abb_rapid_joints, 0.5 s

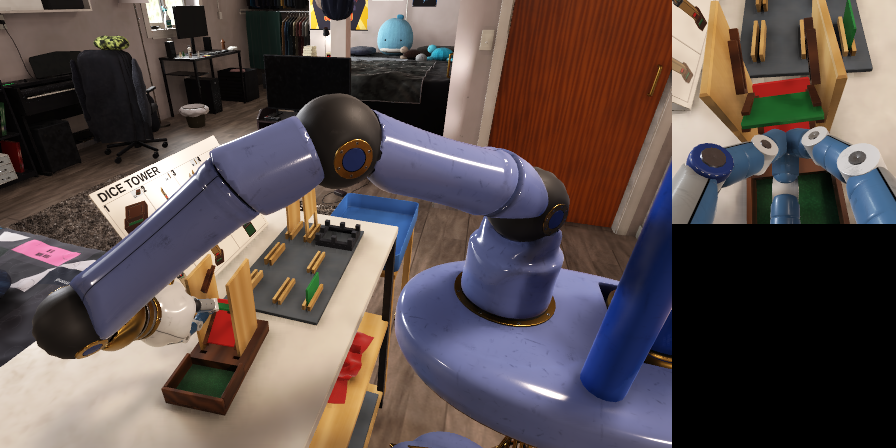R joints -45 60 -6 66 -35 89 -97, 524 197 153, 8 -78 -62, -84 28 -47, 0, tips 0 -4 147, 5 4 147, -6 4 147. Torso joints 589. Base. Camera 146 595 594, 30 -82 -49, -94 -34 0
MoveAbsJ [-44.9,59.9,-6.2,66.0,-35.3,89.0,-96.9], vmax, fine, tool0;
g_MoveTo 0.0;
Set_thumb [0.0,-4.5,146.7];
Set_index [5.5,4.5,146.8];
Set_middle [-5.5,4.5,146.7];
Set_torso [589.3];
Set_base [0.0,0.0,0.0];

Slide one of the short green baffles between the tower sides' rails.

MoveAbsJ [-44.3,59.6,-6.3,67.9,-35.6,87.2,-96.5], vmax, fine, tool0;
g_MoveTo 19.9;
Set_thumb [0.0,14.3,134.5];
Set_index [-17.2,-9.7,129.0];
Set_middle [17.1,-9.8,129.0];
